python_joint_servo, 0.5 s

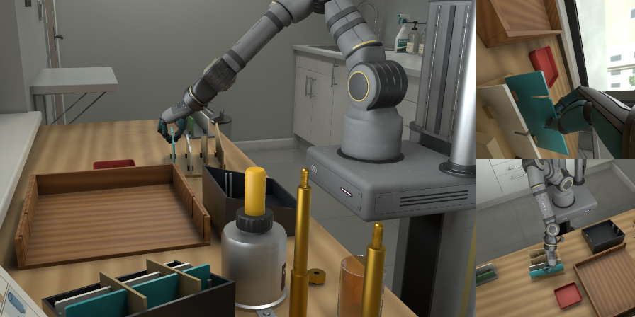R joints -103 -35 -126 118 -115 28 60, 470 -261 77, -3 -48 -87, 100 -8 1, 0, tips 13 33 104, 18 45 105, 3 46 105. Torso joints 537. Base. Camera 666 964 401, -28 -92 -29, -96 29 1
arm.servo_j([-1.795, -0.619, -2.193, 2.063, -2.012, 0.487, 1.049])
arm.gripper.move(0.000)
arm.move_thumb(0.013, 0.033, 0.104)
arm.move_index(0.018, 0.045, 0.105)
arm.move_middle(0.003, 0.046, 0.105)
torso.move(0.537)
base.move(0.000, 0.000, 0.000)

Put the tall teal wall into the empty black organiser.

arm.servo_j([-1.733, -0.389, -2.098, 2.044, -1.506, 0.408, 0.684])
arm.move_thumb(0.014, 0.045, 0.100)
arm.move_index(0.017, 0.038, 0.103)
arm.move_middle(0.003, 0.043, 0.104)
